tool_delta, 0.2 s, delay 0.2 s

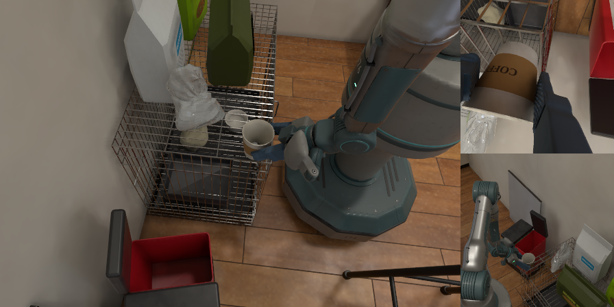R 95 622 384, -63 74 22, -33 0 -95, 69. Camera 1190, 3 85 52, 100 -4 0

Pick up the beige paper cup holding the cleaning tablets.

R500497501500500500500
